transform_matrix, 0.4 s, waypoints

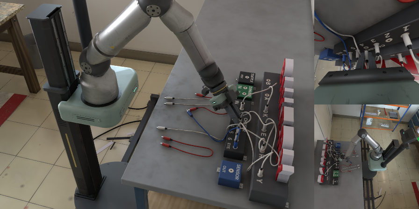R 588 15 895, 62 -31 -72, 46 89 1, 10. Base. Camera 589 -947 1764, -24 72 -65, 96 28 -4
matrix: -0.639 0.460 0.617 0.588 0.336 0.888 -0.314 0.015 -0.692 0.007 -0.722 0.895; gripper: 0.010
base: 0.000 0.000 0.000

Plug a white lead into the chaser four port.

matrix: -0.639 0.460 0.617 0.588 0.337 0.888 -0.314 0.015 -0.692 0.007 -0.722 0.879; gripper: 0.000
